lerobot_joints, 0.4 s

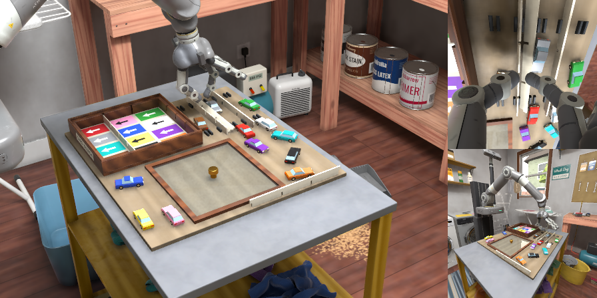R joints -8 48 9 84 -27 46 14, 730 160 87, 17 0 -99, 99 -1 17, 8, tips 0 -16 176, 30 124 157, 0 14 178, -30 125 157. Torso joints 770. Base. Camera -33 -1313 914, 42 74 -52, 86 -51 -4
{"j1.pos": -8.5, "j2.pos": 48.1, "j3.pos": 9.2, "j4.pos": 84.1, "j5.pos": -26.9, "j6.pos": 45.5, "j7.pos": 13.7, "grip.pos": 5, "thumb_x.pos": 0.0, "thumb_y.pos": -16.5, "thumb_z.pos": 175.8, "index_x.pos": 30.3, "index_y.pos": 124.4, "index_z.pos": 156.7, "middle_x.pos": 0.0, "middle_y.pos": 14.5, "middle_z.pos": 178.1, "ring_x.pos": -30.3, "ring_y.pos": 124.8, "ring_z.pos": 156.8, "t1.pos": 770.3, "forward.pos": 0.0, "left.pos": 0.0, "turn_left.pos": 0.0}

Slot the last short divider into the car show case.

{"j1.pos": -8.8, "j2.pos": 49.8, "j3.pos": 8.7, "j4.pos": 84.2, "j5.pos": -26.6, "j6.pos": 42.6, "j7.pos": 15.1, "grip.pos": 5, "thumb_x.pos": 0.0, "thumb_y.pos": -16.9, "thumb_z.pos": 176.0, "index_x.pos": 30.3, "index_y.pos": 124.3, "index_z.pos": 156.9, "middle_x.pos": 0.0, "middle_y.pos": 14.4, "middle_z.pos": 178.4, "ring_x.pos": -30.3, "ring_y.pos": 125.0, "ring_z.pos": 156.4, "t1.pos": 770.3, "forward.pos": 0.2, "left.pos": 0.0, "turn_left.pos": 0.0}
